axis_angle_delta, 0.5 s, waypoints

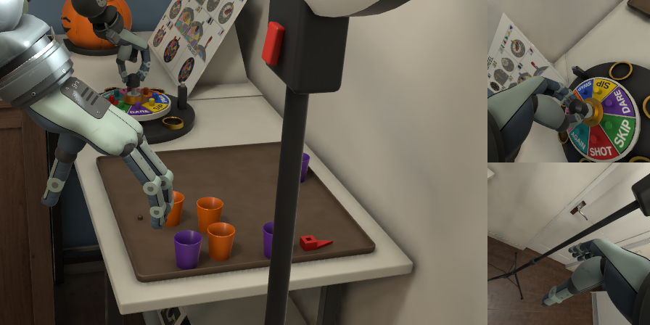R 425 -366 357, 0 0 -100, 100 0 0, 81, tips 13 -10 103, 18 89 104, 3 90 105, -11 90 102. L 233 623 100, 0 0 -100, -69 -72 0, 22, tips 12 -19 104, 20 -54 105, 4 -53 105, -8 -36 47. Base. Camera 583 -973 707, -6 90 -44, 99 9 6

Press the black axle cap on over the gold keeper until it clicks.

right position: 0.0 0.0 0.0; rotation: 0.92 0.00 -0.40 0.1
left position: 0.2 0.2 -1.4; gripper: 0.7; thumb: 0.4 -3.0 -1.1; index: -0.2 1.5 -0.6; middle: 0.0 1.4 -0.6; ring: 0.0 0.0 0.0
base: 0.0 0.0 0.0
